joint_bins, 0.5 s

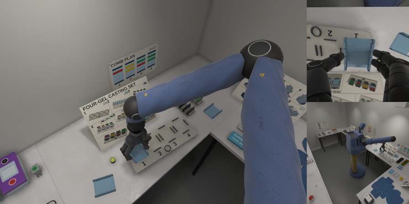R joints 113 40 -130 119 -60 4 65, 651 -238 118, -1 1 -100, -15 99 1, 77, tips 0 -49 177, 15 50 178, -15 50 178. Torso joints 731. Base. Camera 268 -80 1001, 55 -34 -77, -47 -88 5

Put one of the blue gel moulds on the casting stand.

125 171 133 108 110 129 74 104 128 128 128 128 128 128 128 128 128 128 128 128 128
